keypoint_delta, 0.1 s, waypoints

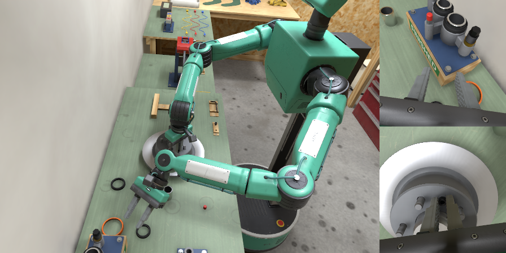R 19 839 782, 0 100 0, -71 0 -70, 12. L -107 789 431, -46 65 -61, -80 0 60, 41. Base. Camera 942, 6 67 74, 100 -8 0

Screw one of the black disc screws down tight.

R501500497496499481503499516 L500500498499501502498501502 B500500500
